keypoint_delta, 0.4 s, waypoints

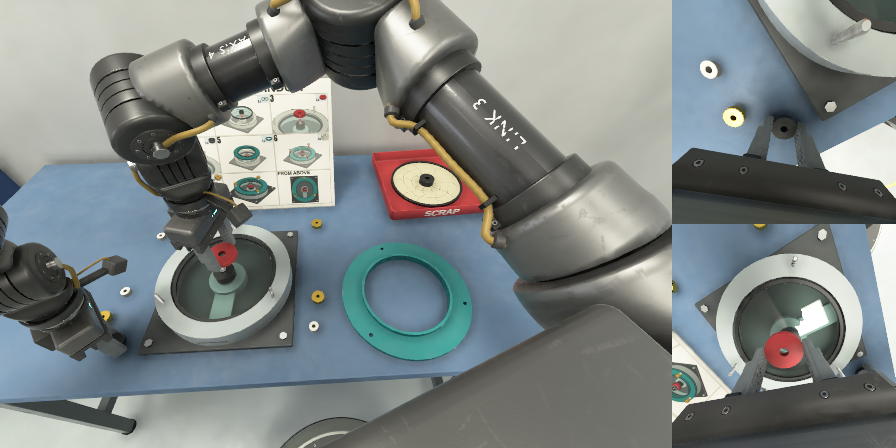R -209 418 307, 1 100 0, -20 0 -98, 50. L -392 510 180, 0 100 0, 72 0 -70, 30. Base. Camera 527, 0 74 67, 100 0 0

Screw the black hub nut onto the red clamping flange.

R491510495493500492504500509 L500500500479501521522500479
